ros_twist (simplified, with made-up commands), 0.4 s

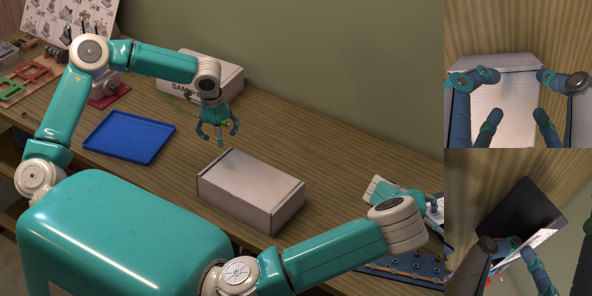R 639 -458 75, 64 -42 -64, 53 -35 77, 3, tips 0 -4 122, 94 0 111, 0 13 123, -92 0 113. L 522 104 166, 17 -3 -99, 75 65 11, 56, tips 0 35 123, 34 0 123, 0 -34 123, -35 0 123. Base. Camera -624 -695 1296, 63 43 -64, 56 -83 -1

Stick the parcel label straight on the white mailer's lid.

right_twist: {linear: {x: 0.001, y: 0.001, z: -0.001}, angular: {x: 0.00, y: 0.00, z: 0.00}}
right_gripper: {position: 0.000}
right_thumb: {thumb_x: 0.000, thumb_y: 0.011, thumb_z: -0.003}
right_index: {index_x: -0.009, index_y: 0.000, index_z: 0.007}
right_middle: {middle_x: 0.000, middle_y: -0.013, middle_z: -0.006}
right_ring: {ring_x: 0.003, ring_y: 0.000, ring_z: 0.002}
left_twist: {linear: {x: 0.000, y: 0.000, z: 0.000}, angular: {x: 0.00, y: 0.00, z: 0.00}}
left_gripper: {position: 0.056}
left_thumb: {thumb_x: 0.000, thumb_y: 0.000, thumb_z: 0.000}
left_index: {index_x: 0.000, index_y: 0.000, index_z: 0.000}
left_middle: {middle_x: 0.000, middle_y: 0.000, middle_z: 0.000}
left_ring: {ring_x: 0.000, ring_y: 0.000, ring_z: 0.000}
cmd_vel: {linear: {x: 0.000, y: 0.000}, angular: {z: 0.000}}
